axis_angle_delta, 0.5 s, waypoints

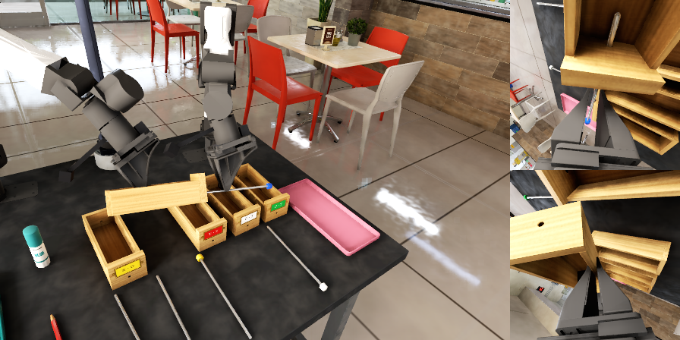R 339 8 949, 52 45 -72, -82 4 -57, 6. L 388 177 948, 50 15 -85, -87 5 -50, 15. Camera 922 -90 1402, -70 45 -56, 49 87 9

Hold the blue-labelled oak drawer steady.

right position: 0.0 0.0 0.0; rotation: 0.57 -0.81 -0.11 0.3; gripper: 0.0
left position: 0.0 -0.4 0.0; gripper: 3.0
